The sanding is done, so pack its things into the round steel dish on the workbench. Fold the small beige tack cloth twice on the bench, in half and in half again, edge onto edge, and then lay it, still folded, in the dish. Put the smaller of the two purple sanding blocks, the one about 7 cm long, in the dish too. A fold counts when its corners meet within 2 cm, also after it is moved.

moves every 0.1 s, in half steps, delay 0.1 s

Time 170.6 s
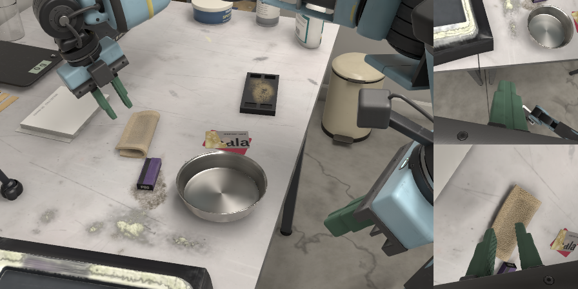C539 R457628433532594508575469559025e510567457 L532592329455582535561500579000e579574241

R504498501491466511500
R504498501491468511500
R504496501493468509500
R504496498493468509500
R504496498490468510500
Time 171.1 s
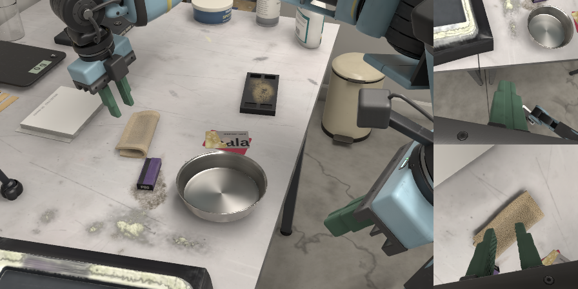C539 R458627433519598509555482582025e515567464 L532592329455582535561500579000e579574241

R504496498490468510500
R504496498491468511500
R504496498491468511500
R506496499493468509500
R504496498493470509500
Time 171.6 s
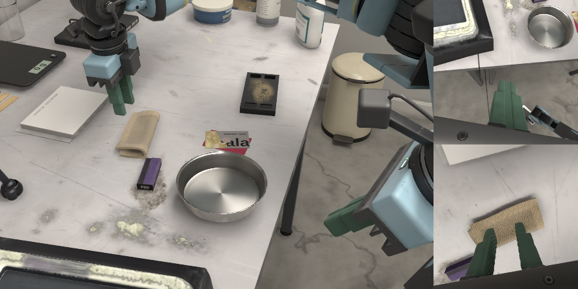C539 R459626432507600504528494596025e520568471 L532592329455582535561500579000e579574241

R504496498493474509500
R503496500495484506500
hold
hold
R498502499
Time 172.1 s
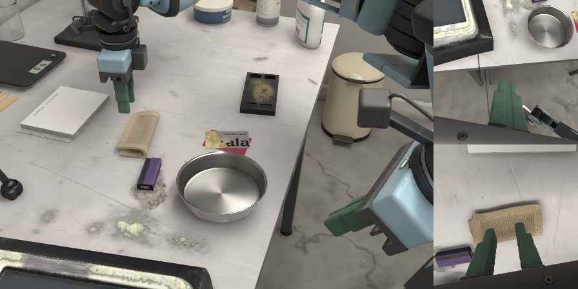C539 R460625432499600500510500600025e524569475 L532592329455582535561500579000e579574241

R500504497501500498500
R501510486504500498500e489494491
R502520471508500499500e481492482
R504532452513500500500e469492468
R505542442517500498500
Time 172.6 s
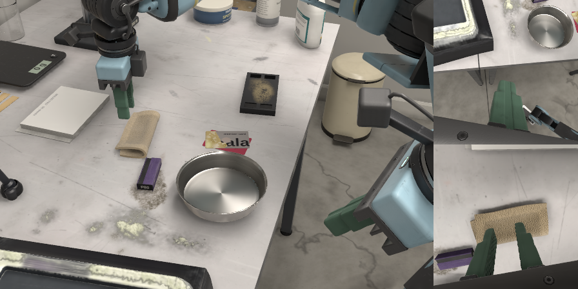C539 R460627429500600503510497599025e521568472 L532592330455582535561500579000e579574241

R503546444514500498500
R503546454511500499500
R503540474508500499500
R502532491
R501518498
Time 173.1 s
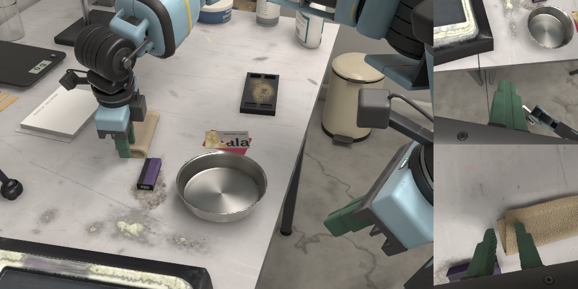C539 R461639416502599516510484598026e512569461 L532592329455582535561500579000e579574241

hold
hold
R502504504497500500493
R502504507493500499488
R501502508482500501500
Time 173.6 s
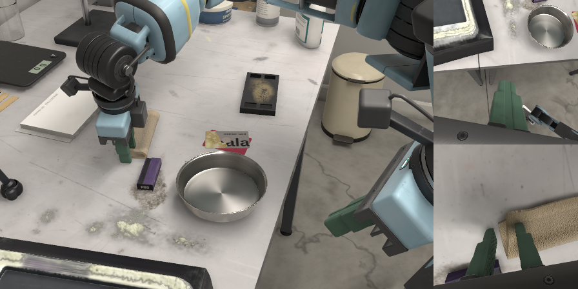C539 R461641416501599515510485598023e513570461 L532592329455582535561500579000e579574241

R501502506470500502496
R502502507465500503500
R502502507462500503495
R501504508465500503495
R502506507470500502500
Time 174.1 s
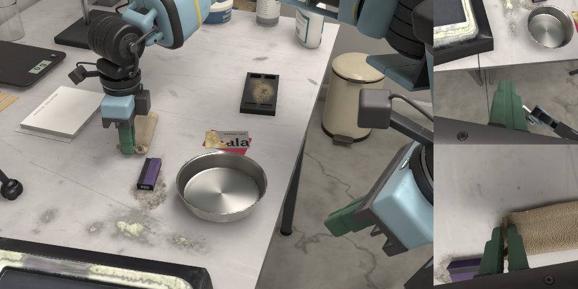C539 R461640418499599489510511599006e520572471 L532592329455582535561500579000e579574241

R501506506
R501504506
R501492508504500498490
R502476514508500499500
R502460520511500499500
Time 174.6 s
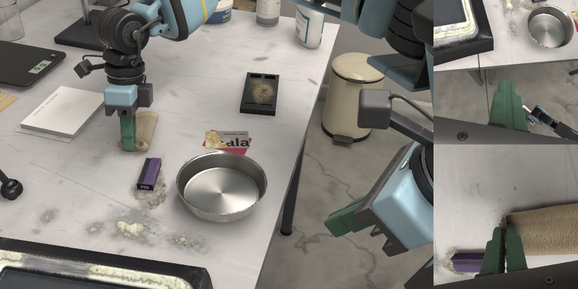C539 R461639419498597478510522597004e524573475 L532592329455582535561500579000e579574241

R503452528511500499500
R504456537508500499500
R503464541503500500500
R503476541497500500500
R503486535492500501500
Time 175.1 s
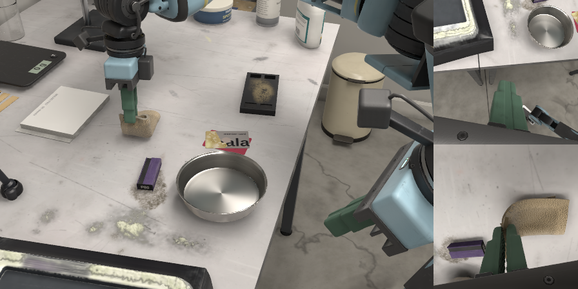C539 R462628427499599485510515598004e527572478 L532592329455582535561500579000e579574241

R504496521
R502500507
hold
hold
R501504511492504501500
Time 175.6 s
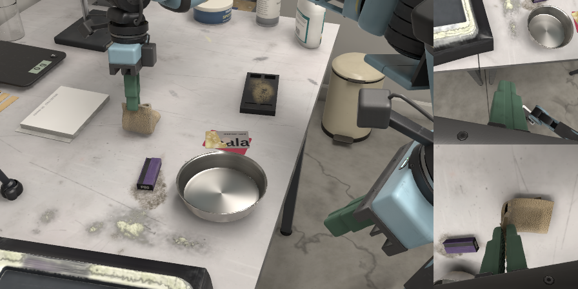C539 R463626432498598481510519598004e531572481 L532592329455582535561500579000e579574241

R504506521483508502500
R506508531475512503500
R507512533471512505500
R505516532468510505500
R505522527468506505500
